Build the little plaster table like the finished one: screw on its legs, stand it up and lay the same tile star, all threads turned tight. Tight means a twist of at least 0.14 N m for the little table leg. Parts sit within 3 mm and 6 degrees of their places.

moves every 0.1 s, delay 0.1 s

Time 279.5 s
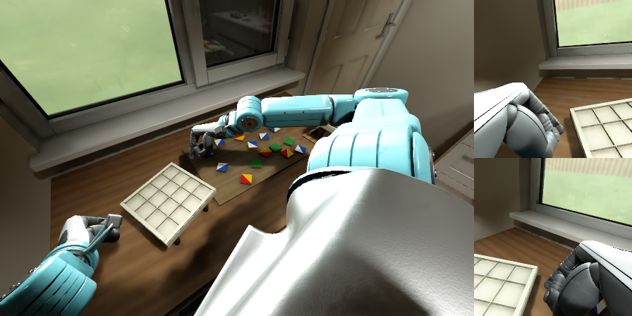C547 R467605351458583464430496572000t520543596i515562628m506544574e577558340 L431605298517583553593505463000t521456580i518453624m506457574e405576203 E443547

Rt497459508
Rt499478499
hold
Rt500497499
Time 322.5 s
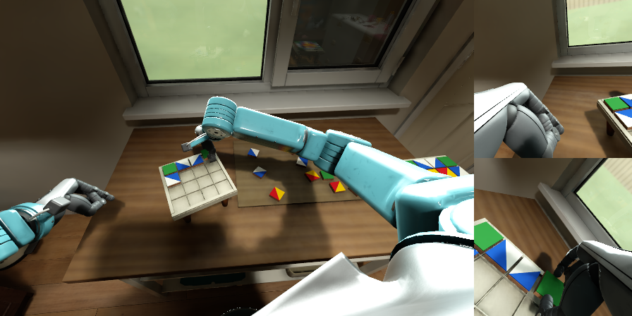C547 R477609357500600499457501590020t517522607i517570608m506544563e558576324 L422601311542583537561504421000t521456580i518453624m506457574e373554215 E472547

R501506500
R500506499
R500506500500500501500
R500506500t499504498i501495498
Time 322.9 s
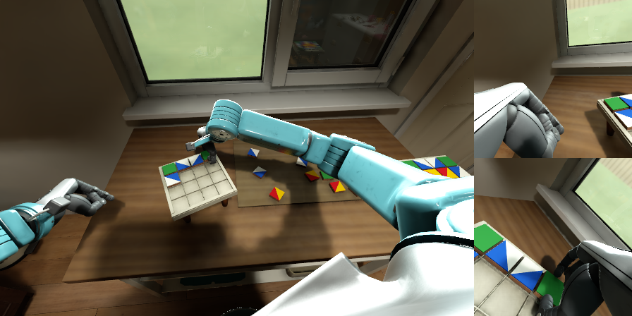C547 R477611356494600495458501591020t517522607i517570608m506544563e561578322 L422601311542583537561504421000t521456580i518453624m506457574e373554215 E472547

Rt500501499i500498499
Rt500499500i500501500
Rt500498500
Rt500497500i500502500
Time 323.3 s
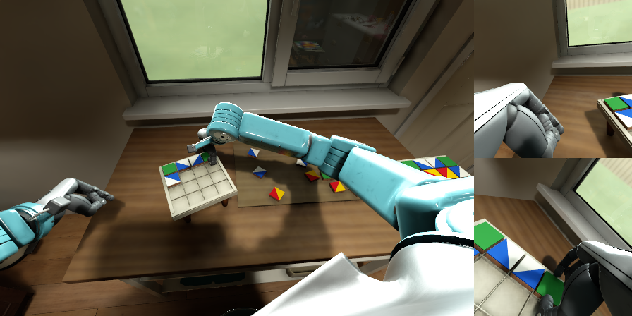C547 R477612356493600495458501591021t517521607i517570608m506544563e561579322 L422601311542583537561504421000t521456580i518453624m506457574e373554215 E472547

R500500500t500499500i500503500m500499504
R500499500m500499507
R500492500m500499507
R502485499500501500500t499499500i499503500m500500506
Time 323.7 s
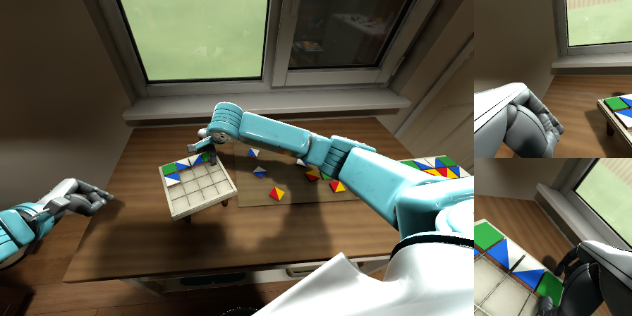C547 R477612356493600495458501591023t517520607i517573608m506543568e561579322 L422601311542583537561504421000t521456580i518453624m506457574e373554215 E472547

R516488494500508499500t499498500m500501504
R533496488500516498500
R547505483500523498500m500500502
R554511481500528498500
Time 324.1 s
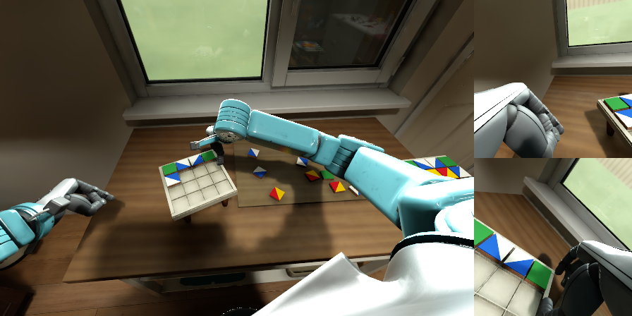C547 R486608353494600497473501596027t516518607i516576608m506544573e565578322 L422601311542583537561504421000t521456580i518453624m506457574e373554215 E472547

R556516480500530497500e531507486
R556520480500530497500e529507485
R555524480499529497500e528509482
R554528481499529497500e526510480
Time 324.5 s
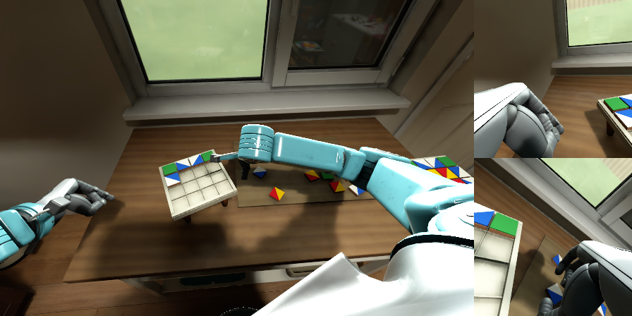C547 R509615345495600499515501599027t516518607i516576608m506543574e578582316 L422601311542583537561504421000t521456580i518453624m506457574e373554215 E472547

R551530482499530497500e524509480
R547532483499528497500
R535531487499522498500
R523526492499515499500
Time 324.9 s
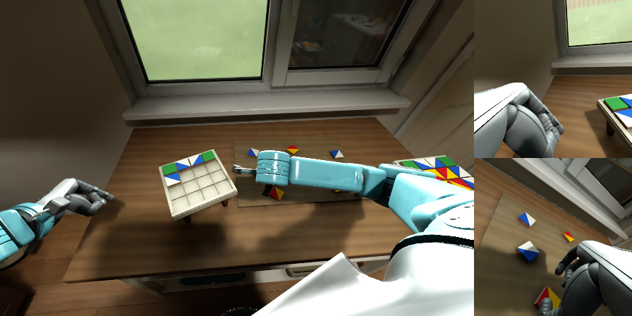C547 R529628337498600499552502585027t516518607i516576608m506543574e588585307 L422601311542583537561504421000t521456580i518453624m506457574e373554215 E472547

R511515496
R504506498500502499500
R500501500
hold
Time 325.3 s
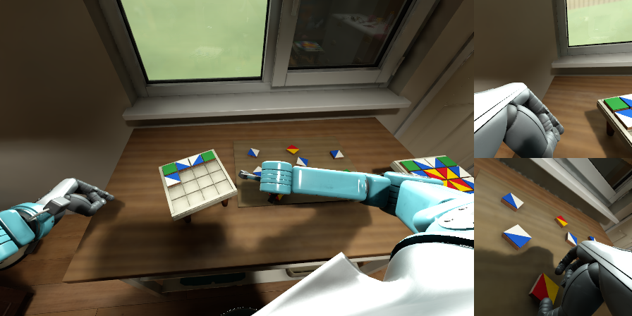C547 R534633336499600499560502580027t516518607i516576608m506543574e591587303 L422601311542583537561504421000t521456580i518453624m506457574e373554215 E472547

hold
hold
R500507499
R501513499t501503499i501497500
R501510499t501506499i501495500
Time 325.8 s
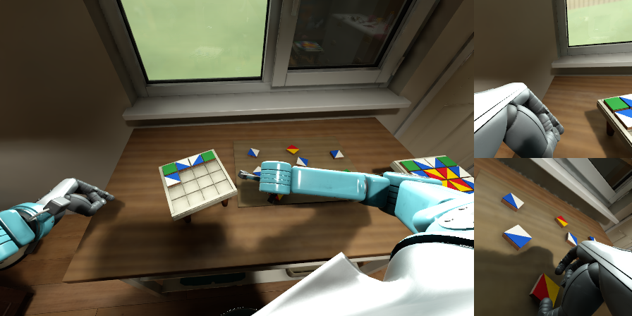C547 R534634336499600499560501580027t516518607i516576608m506543574e591588303 L422601311542583537561504421000t521456580i518453624m506457574e373554215 E472547

Ri501495500
Rt500503500i500495500
Rt500497500i500499500
Rt500499500i500498499m500500499
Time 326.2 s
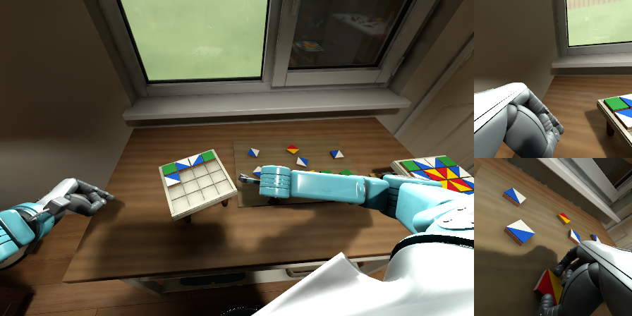C547 R534637335499600499560501580020t517522606i517571608m506543574e591588302 L422601311542583537561504421000t521456580i518453624m506457574e373554215 E472547

R500501500t500502499i501496498m500500497
Rt500506499i501494498
R499498500m500500497
R497486500499498500500i501494498m500500497
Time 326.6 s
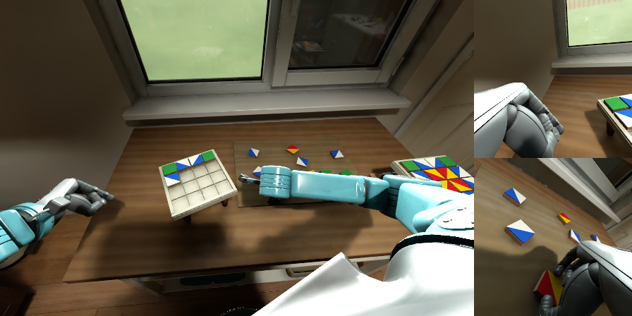C547 R534637336499600499560502580020t517521606i517570607m506543572e591588302 L422601311542583537561504421000t521456580i518453624m506457574e373554215 E472547

R492472501500494500500m500500497e499486514
R482460501500487500500m500500497e495471529
R472454501500481500500m500500497e489463537
R463456501499478500500e479467536
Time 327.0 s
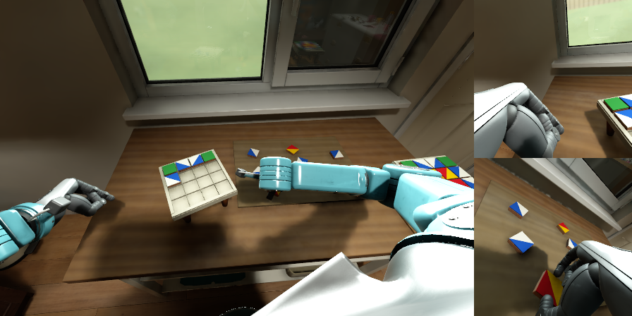C547 R530627336499600499552502585020t517522607i517570607m506543568e589583309 L422601311542583537561504421000t521456580i518453624m506457574e373554215 E472547

R455461501499477500500m500500497e471477529
R449468501500477500500e464480526
R445474501500477500500e461475526
R443481502500477500500m500501498e460479521
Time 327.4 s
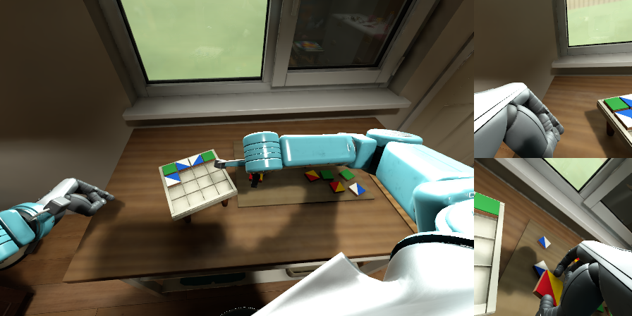C547 R512610336500600498522502597020t517522607i517570607m506543565e578571322 L422601311542583537561504421000t521456580i518453624m506457574e373554215 E472547

R441485502499478501500e460487514
R441491502499478501500e460494508
R440495502500477501500e461496505
R441502501500477501500e463498502
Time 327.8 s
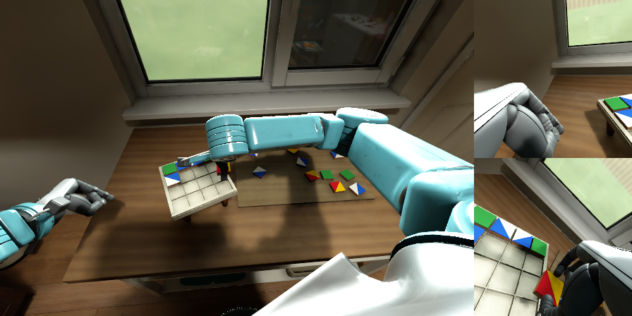C547 R488604337501600498490503599020t517522607i517570607m506544563e561564329 L422600311542583537561504421000t521456580i518453624m506457574e373554215 E472547

R445507501500479501500e467500499
R459513501500484501500
R474515501501490501500
R488512501500495501500
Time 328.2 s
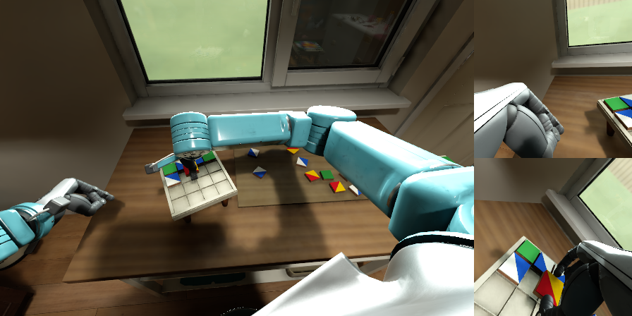C547 R466606338502600498461503592020t517522607i517570607m506544563e547564329 L422601311542583537561504421000t521456580i518453624m506457574e374554215 E472547

hold
R500501500
hold
hold
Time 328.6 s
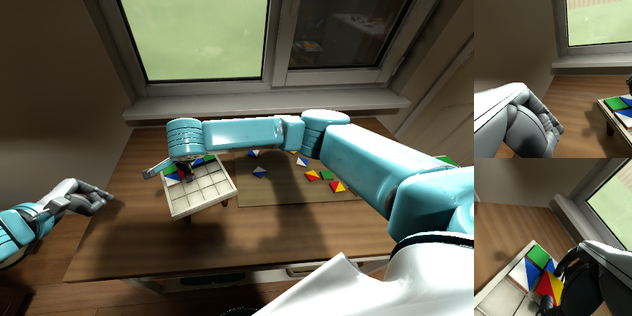C547 R462609338501600498457502590020t517522607i517570607m506544563e545565328 L422601311542583537561504421000t521456580i518453624m506457574e373554215 E472547

R501502501500501502500
R502503501499502503500
R502505501
R500506501499501501500
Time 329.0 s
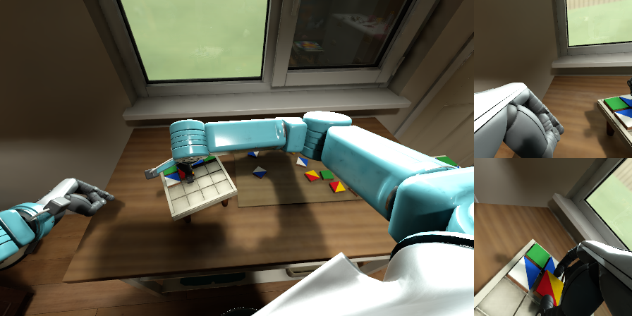C547 R463610338499600497459502591020t517522607i517570607m506544563e546566328 L422601311542583537561504421000t521456580i518453624m506457574e373554215 E472547

R500506500
R500505500t500504498i500495499
Rt500501500i500498500
R500502500t500499500i500501500
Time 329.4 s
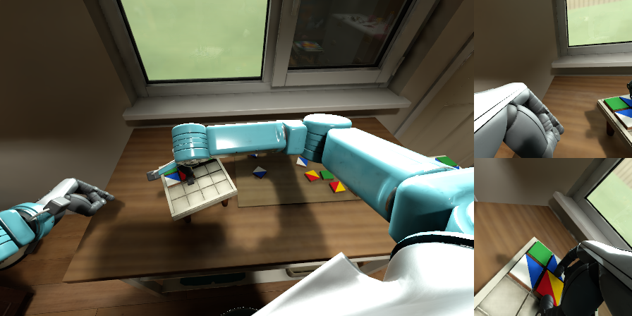C547 R463612338498600497459502591020t517522607i517570608m506544563e547568328 L422601311542583537561504421000t521456580i518453624m506457574e373554215 E472547

R500501500t500498500
Rt500497500i500503500
Rt500499500
R500499500
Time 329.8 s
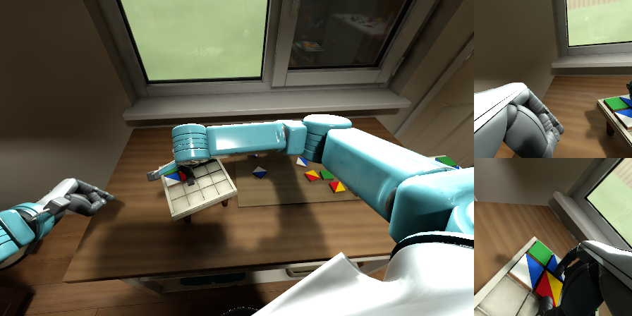C547 R463612338498600497459502591023t517519607i517571607m506544563e547568328 L422601311542583537561504421000t521456580i518453624m506457574e373554215 E472547

R500492500
R503486502t500498500i500503500
R516486509500498500500i499503500m500499505
R532492517500497500500m500500506e536490505
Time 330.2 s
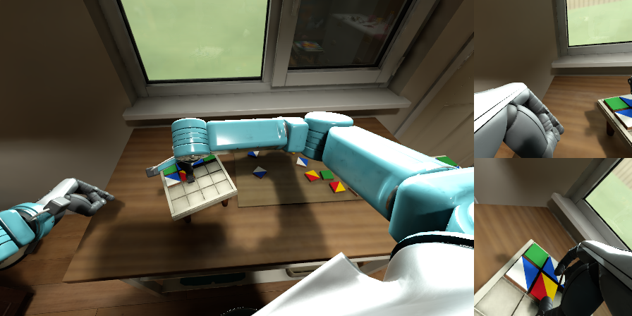C547 R464609339498600497459502591025t517519607i517574607m506544563e547567328 L422601311542583537561504421000t521456580i518453624m506457574e374554215 E472547

R546497525500495500500t499500499m500500507e552489502
R554500529500495500500m500500506e560490497
R557503530500495500500m500500505e561490491
R557507530501494499500m500500503e558489487
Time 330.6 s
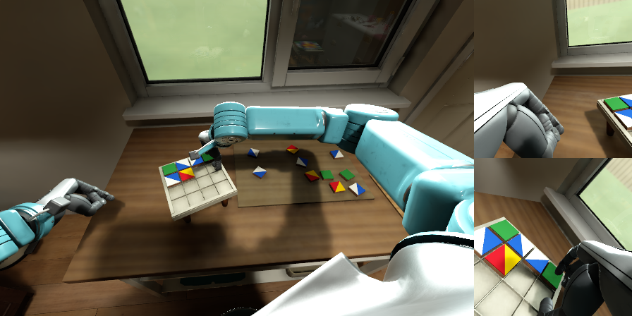C547 R484607349498600497453502588026t516518606i516575607m506544572e567563328 L422601311542583537561504421000t521456580i518453624m506457574e373554215 E472547

R557509530501494499500e554489483
R557511530500495499500e548488481
R557512531500495500500e542487480
R556515530500494500500e536488480
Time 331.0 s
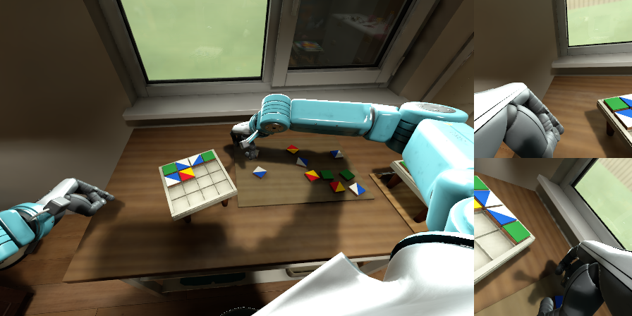C547 R508611362499600497446502584026t516518606i516575607m506544574e589558322 L422601311542583537561504421000t521456580i518453624m506457574e373554215 E472547

R556517530500494500500e529490482
R555518529500495499500
R555519529501495499500
R554521529501494500500
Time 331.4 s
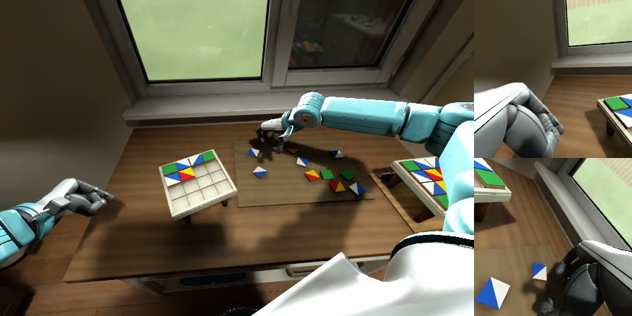C547 R531618374500600497439502579026t516518606i516575607m506544574e602554314 L422601311542583537561504421000t521456580i518453624m506457574e373554215 E472547

R553524528501494500500
R549526526501495499500
R538525520501496499500
R525522514501497500500
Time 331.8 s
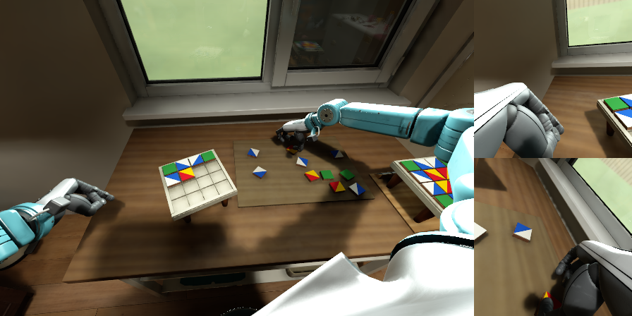C547 R553629385501600498434502575026t516518606i516575607m506544574e605554311 L422601311542583537561504421000t521456580i518453624m506457574e373554215 E472547

R513514507
R504506502500499499500
R500500500
hold
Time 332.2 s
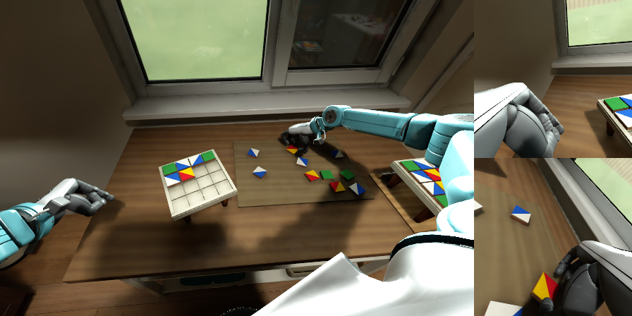C547 R558633388501600499432501573026t516518606i516575607m506544574e603558312 L422601311542583537561504421000t521456580i518453624m506457574e373554215 E472547

hold
R500507500
R499512500t501502500i501497500
R499510500t501504500i501495500
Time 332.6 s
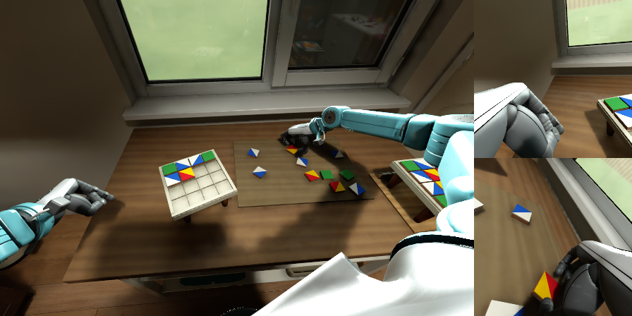C547 R558635388501600499432502573026t516518606i516575607m506544574e603558312 L422601311542583537561504421000t521456580i518453624m506457574e373554215 E472547

R499504500t501504500
Rt500503500i500495500
Rt500502500i500495500
Rt500499500i500499500
Rt500501499i500498498m500500498
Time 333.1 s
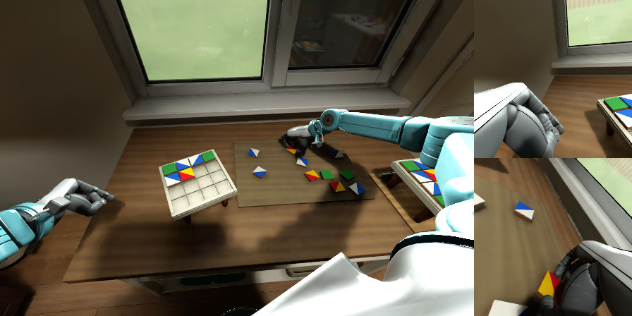C547 R557637388501600499432501573021t516521607i517570608m506544574e602559313 L422601311542583537561504421000t521456580i518453624m506457574e373554215 E472547

Rt500502499m500500497
R500498499t500504499i500496499m500500497
R494486497500497500500t500504499i501495499m500500497
R486473493500493500500t500504499i501494499m500500497
R472466486500486500500t500505498i501493498m500500497
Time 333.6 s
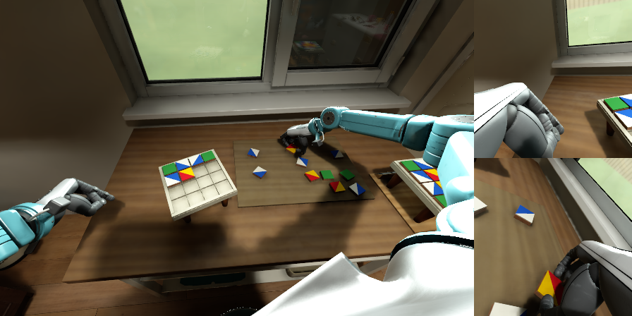C547 R556633387501600499430501571020t517522607i517570608m506544570e602558312 L422601311542583536561504421000t521456580i518453624m506457574e373554215 E472547

R461464479500481500500m500500497e501487503
R453467474499478500500
R450469472499477500500m500500497
R448473471499477500500
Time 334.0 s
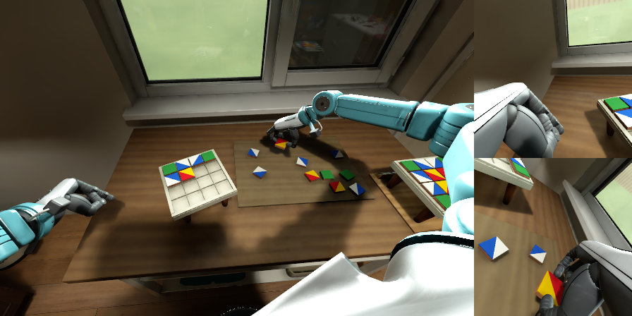C547 R539619378502600499413502549020t517522607i517570608m506544566e603553313 L422601311542583537561504421000t521456580i518453624m506457574e373554215 E472547

R448476472500477501500
R447479471500477501500m500501498
R446482471499478500500e473501518
R445485470499478500500
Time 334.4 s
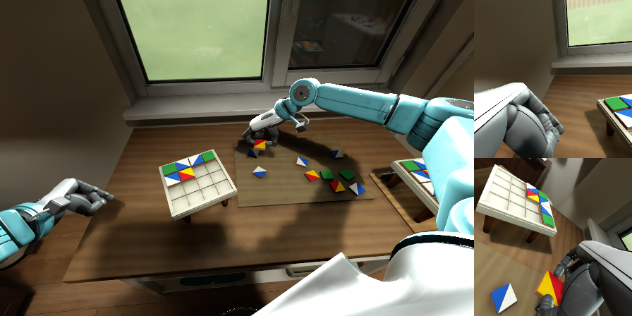C547 R517609366502600500402502518020t517522607i517570608m506545564e596554318 L422601311542583537561504421000t521456580i518453624m506457574e373554215 E472547

R444487470500478500500
R444491469500477500500
R444494470500477501500
R445501470499478501500e450505514
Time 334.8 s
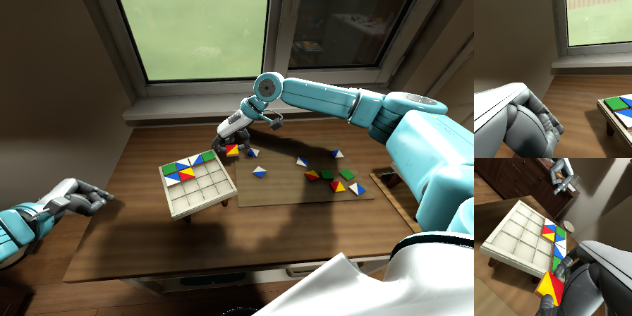C547 R493604353502600501401502485020t517522607i517570608m506545563e581556326 L422600311542583537561504421000t521456580i518453624m506457574e373554215 E472547

R449505472499480500500
R460510478500484500500
R474513485500489500500
R487509493500494501500
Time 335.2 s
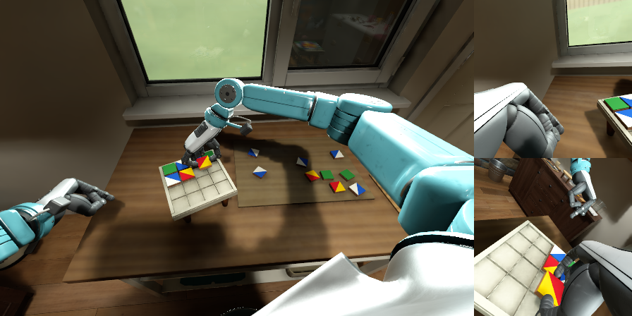C547 R474607343502600500409502459020t517522607i517570608m506545563e562558330 L422601311542583537561504421000t521456580i518453624m506457574e374554215 E472547

R496504498
hold
R501500500
hold
